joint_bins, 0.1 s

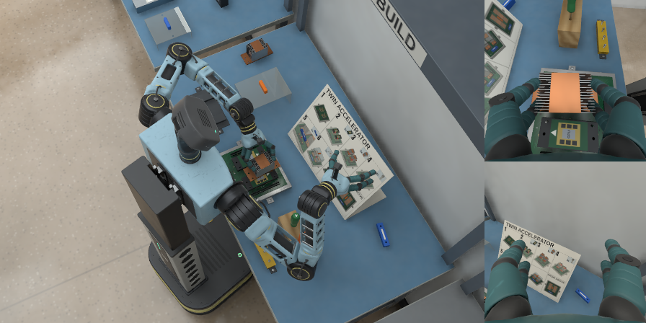R joints 17 47 43 144 -112 99 -86, 415 -353 1290, 92 11 -37, 20 -96 21, 112, tips 19 -66 131, 19 66 131, -19 66 131, -19 -66 131. L joints 71 41 -92 126 -96 45 -111, 308 -55 981, -12 -67 -73, -98 18 0, 69, tips 19 42 131, 19 -43 131, -19 -43 131, -19 42 131. Torso joints 755. Base. Camera -291 -677 2907, 26 32 -91, 77 -64 -1

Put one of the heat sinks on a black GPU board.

128 128 128 128 128 128 128 255 128 128 128 128 128 128 128 128 128 128 128 128 126 127 128 126 130 127 124 123 128 128 128 128 128 128 128 128 128 128 128 128 128 128 128 128
